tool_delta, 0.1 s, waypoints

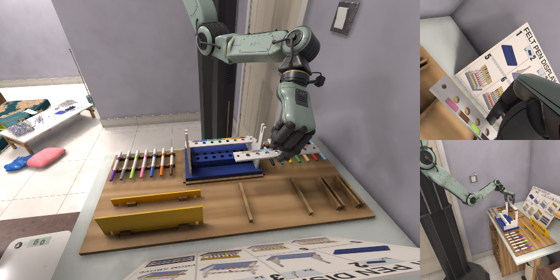R 174 340 385, -33 94 -5, 10 -2 -99, 15, tips 19 31 149, 20 78 150, 8 52 80, -13 49 71. Base. Camera 489, -1 62 79, 100 1 0

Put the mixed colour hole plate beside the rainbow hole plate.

R476480455502500500486t500507499i501494499m500501498r500501498 B500500500
